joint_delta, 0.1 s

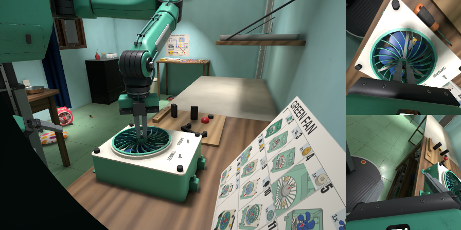R joints -21 6 -17 126 -126 91 -121, 268 -3 863, -13 81 -57, 60 52 61, 110. L joints 87 38 -118 108 78 -63 -153, 508 177 880, 0 0 -100, 72 69 0, 8. Torso joints 727. Base. Camera 894 -204 1153, -53 76 -37, 82 57 -1

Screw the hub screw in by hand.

L500500501499501500499510 B500500500
